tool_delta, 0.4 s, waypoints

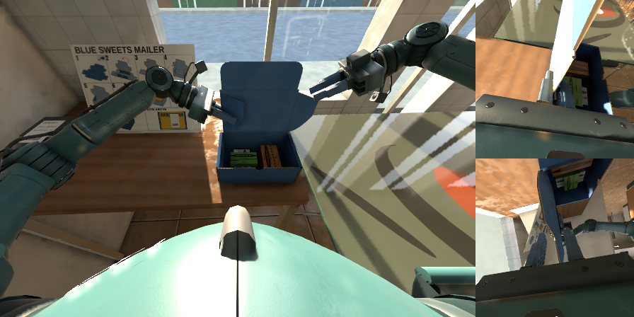R 208 199 408, -86 50 2, -2 1 -100, 30. L -17 281 410, 87 50 -1, -1 0 -100, 7. Base. Head 0 49. Camera 414, 0 75 66, 100 0 0

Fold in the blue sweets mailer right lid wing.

R556477476500500500500 L495499503501499499493
